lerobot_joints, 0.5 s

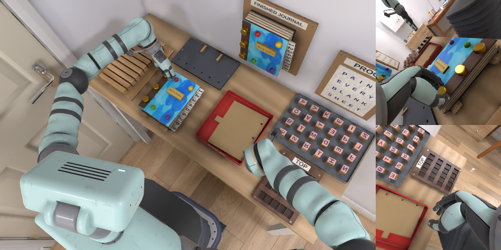R joints 134 74 -126 132 -88 59 -14, 393 -160 162, 29 64 -71, -28 -65 -71, 20, tips 13 23 104, 20 56 105, 5 56 105. L joints 67 56 -54 62 146 -101 -54, 549 275 62, -1 1 -100, 19 98 1, 21, tips 16 -22 105, 20 -55 105, 5 -56 105. Torso joints 244. Base. Camera 163 -223 1029, 24 29 -92, 54 -83 -12
{"right_j1.pos": 133.5, "right_j2.pos": 73.6, "right_j3.pos": -126.1, "right_j4.pos": 132.2, "right_j5.pos": -87.7, "right_j6.pos": 58.7, "right_j7.pos": -14.3, "right_grip.pos": 25, "right_thumb_x.pos": 13.0, "right_thumb_y.pos": 23.4, "right_thumb_z.pos": 104.0, "right_index_x.pos": 19.6, "right_index_y.pos": 56.2, "right_index_z.pos": 104.9, "right_middle_x.pos": 5.4, "right_middle_y.pos": 55.9, "right_middle_z.pos": 105.4, "left_j1.pos": 66.6, "left_j2.pos": 56.0, "left_j3.pos": -53.8, "left_j4.pos": 62.4, "left_j5.pos": 146.3, "left_j6.pos": -101.5, "left_j7.pos": -54.4, "left_grip.pos": 26, "left_thumb_x.pos": 15.8, "left_thumb_y.pos": -22.0, "left_thumb_z.pos": 104.6, "left_index_x.pos": 20.1, "left_index_y.pos": -55.1, "left_index_z.pos": 105.0, "left_middle_x.pos": 5.3, "left_middle_y.pos": -55.7, "left_middle_z.pos": 105.0, "t1.pos": 243.7, "forward.pos": 0.0, "left.pos": 0.0, "turn_left.pos": 0.0}

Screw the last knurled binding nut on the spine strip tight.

{"right_j1.pos": 133.4, "right_j2.pos": 73.5, "right_j3.pos": -126.0, "right_j4.pos": 132.0, "right_j5.pos": -87.7, "right_j6.pos": 58.7, "right_j7.pos": -14.4, "right_grip.pos": 25, "right_thumb_x.pos": 13.0, "right_thumb_y.pos": 22.6, "right_thumb_z.pos": 103.8, "right_index_x.pos": 19.6, "right_index_y.pos": 56.1, "right_index_z.pos": 104.9, "right_middle_x.pos": 5.4, "right_middle_y.pos": 56.4, "right_middle_z.pos": 105.2, "left_j1.pos": 60.4, "left_j2.pos": 73.3, "left_j3.pos": -59.6, "left_j4.pos": 96.2, "left_j5.pos": 100.6, "left_j6.pos": -51.6, "left_j7.pos": 9.5, "left_grip.pos": 31, "left_thumb_x.pos": 13.8, "left_thumb_y.pos": -20.3, "left_thumb_z.pos": 103.7, "left_index_x.pos": 20.1, "left_index_y.pos": -57.6, "left_index_z.pos": 105.0, "left_middle_x.pos": 5.3, "left_middle_y.pos": -58.8, "left_middle_z.pos": 105.0, "t1.pos": 243.8, "forward.pos": 0.0, "left.pos": 0.0, "turn_left.pos": 0.0}
